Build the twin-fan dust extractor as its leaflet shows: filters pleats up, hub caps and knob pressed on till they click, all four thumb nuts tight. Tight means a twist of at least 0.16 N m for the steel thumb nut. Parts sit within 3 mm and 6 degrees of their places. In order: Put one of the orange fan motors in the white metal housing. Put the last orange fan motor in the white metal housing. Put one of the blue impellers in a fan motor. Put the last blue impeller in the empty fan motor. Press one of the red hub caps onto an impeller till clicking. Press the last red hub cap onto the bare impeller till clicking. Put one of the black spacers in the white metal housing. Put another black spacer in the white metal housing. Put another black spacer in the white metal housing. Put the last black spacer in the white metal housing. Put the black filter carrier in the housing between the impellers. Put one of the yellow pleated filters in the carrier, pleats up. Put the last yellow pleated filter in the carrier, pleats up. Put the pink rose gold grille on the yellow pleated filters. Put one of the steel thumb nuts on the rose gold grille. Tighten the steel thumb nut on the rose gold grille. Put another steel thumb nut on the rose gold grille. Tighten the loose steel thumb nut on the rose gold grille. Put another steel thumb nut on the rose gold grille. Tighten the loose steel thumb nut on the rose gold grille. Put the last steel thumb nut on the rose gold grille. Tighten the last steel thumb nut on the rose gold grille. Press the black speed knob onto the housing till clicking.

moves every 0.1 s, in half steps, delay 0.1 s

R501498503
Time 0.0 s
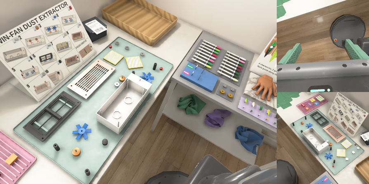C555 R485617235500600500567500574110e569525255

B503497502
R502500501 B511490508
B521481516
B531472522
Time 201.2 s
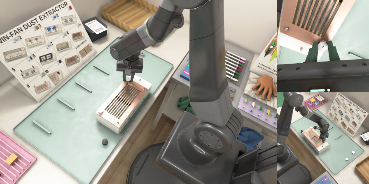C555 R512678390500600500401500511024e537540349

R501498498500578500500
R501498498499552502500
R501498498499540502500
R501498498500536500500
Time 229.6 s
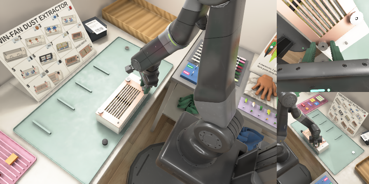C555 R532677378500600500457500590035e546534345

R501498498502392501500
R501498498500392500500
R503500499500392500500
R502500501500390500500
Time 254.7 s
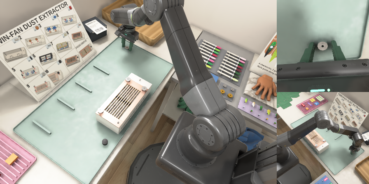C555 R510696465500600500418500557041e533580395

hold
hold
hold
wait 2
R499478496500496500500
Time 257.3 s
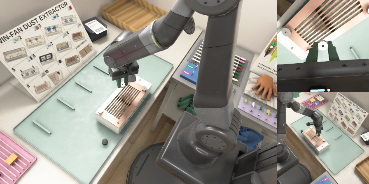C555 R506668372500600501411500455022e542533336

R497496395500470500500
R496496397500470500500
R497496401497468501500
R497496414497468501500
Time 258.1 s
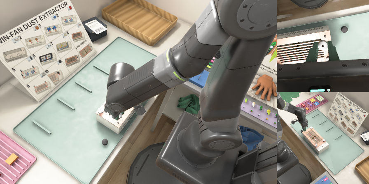C555 R504667336500600501442501419022e547528316

R501500496500494500500
hold
R500498500
R500500500
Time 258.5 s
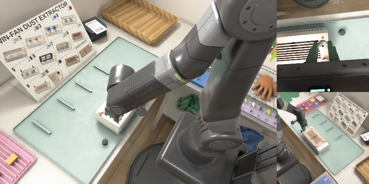C555 R504667335500600500446500416022e547528315

R502514501
R501528503
R499536502
R500538500
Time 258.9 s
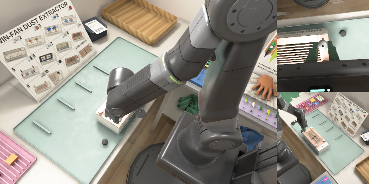C555 R504671335500600500446500416022e544530315

R502530501
R502520501
R502510501
hold
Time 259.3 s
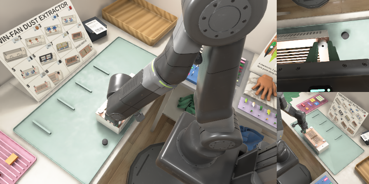C555 R504677335500600500446500416022e536533316

hold
R500502500500544500500
R500502500500588500500
R500502500499604502500
R500502500499600502500
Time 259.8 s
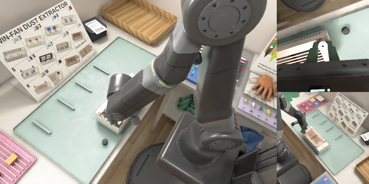C555 R504677335500600500422500437022e535533316

R500502500500576500500
R500502500500550500500
R500502500500538500500
R500500500500490500500
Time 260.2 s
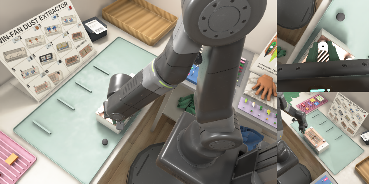C555 R504677335500600500401500489022e536533316

hold
hold
hold
hold
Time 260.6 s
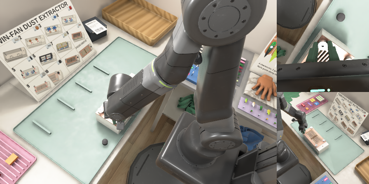C555 R504677335500600500401500484022e536533316

R500500500500544500500
R500500500500588500500
R500500500500602500500
R500500500500604500500
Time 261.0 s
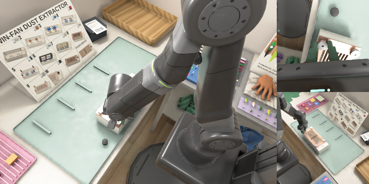C555 R504677335500600500403500526022e536533316

R500500500499604502500
R500500500501604503500
R500500500500604500500
R500500500500604500500
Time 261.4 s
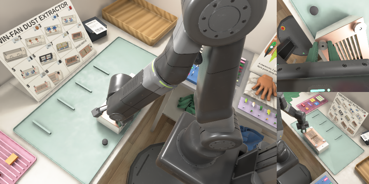C555 R504677335500600501449500586022e536533316

R499498502500604500500
R499498502499602502500
R499498502501602503500
R499498502502604501500
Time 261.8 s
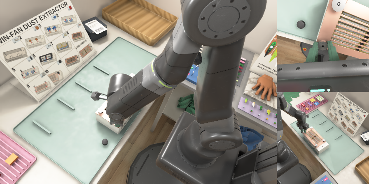C555 R504677335500600500524500597022e536533316

R499498502500604500500
R499498502500602500500
R501498503502602501500
R501498503502604501500
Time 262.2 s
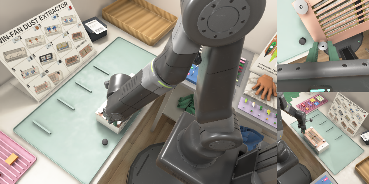C555 R504677335500600500585500552022e535533316

R501498503502604501500
R501498503501604503500
R501498503501602503500
R501498503500602500500
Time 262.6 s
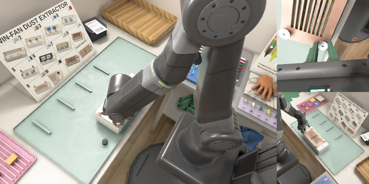C555 R504677335500600500597500477022e535533316

R501498503500604500500
R501498503500604500500
R503498503502602501500
R504498501502596501513
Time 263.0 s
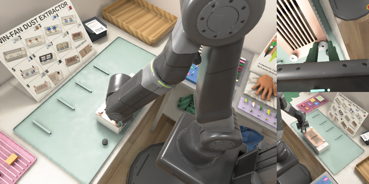C555 R504677335500600500553500415022e535533316

R504498501500560500500
R504498501500522500500
hold
hold
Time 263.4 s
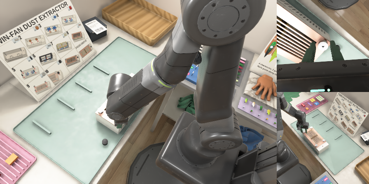C555 R504677335500600500518500402035e536533316

R500500500
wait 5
R503500503
hold
hold
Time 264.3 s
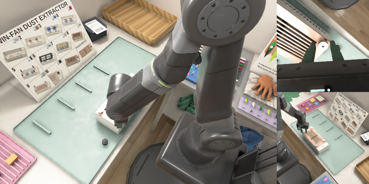C555 R504677335500600500519500402035e535533316

hold
R502500501500454500500
R502500501500408500500
R500500500500392500500
